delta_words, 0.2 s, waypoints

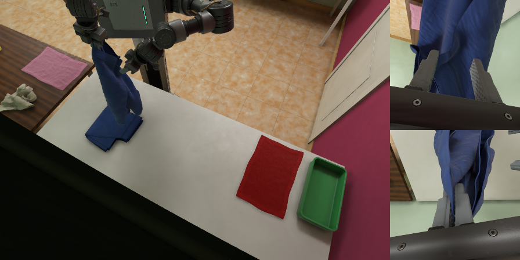R -410 660 717, -16 99 7, 92 17 -36, 4. L -313 744 703, -71 67 22, -30 1 -96, 45. Base. Camera 1272, 1 89 45, 100 -1 0

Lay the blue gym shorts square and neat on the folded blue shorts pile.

R up 1 close 1 L right 18 up 3 near 4 open 3 B500500501
